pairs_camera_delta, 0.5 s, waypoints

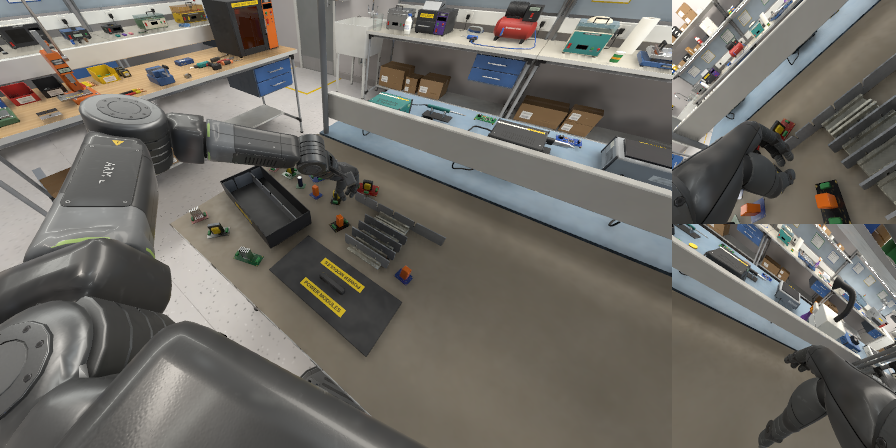R 536 73 252, 1 64 77, 79 -48 39, 96, tips 15 -12 123, 21 106 124, 4 106 125, -13 107 122, -28 104 102. L 33 -90 696, 4 61 79, -68 60 -43, 10, tips 15 -35 124, 24 -59 125, 6 -59 125, -10 -40 66, -22 -39 59. Base. Head 23 49. Camera 1418, -1 -64 -77

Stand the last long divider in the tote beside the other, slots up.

R: position x=+1 y=+0 z=+0 | L: position x=+164 y=+35 z=-13 rotation rx=+0.1 ry=-1.9 rz=-2.6 grip=+1 thumb thumb_x=+0 thumb_y=+0 thumb_z=+0 index index_x=+0 index_y=-1 index_z=+0 middle middle_x=+0 middle_y=-1 middle_z=+0 ring ring_x=+0 ring_y=+0 ring_z=+0 little little_x=+0 little_y=+0 little_z=+0 | base forward=+0 left=+0 turn_left=+0.0 | head pan=+0.0 tilt=-0.1
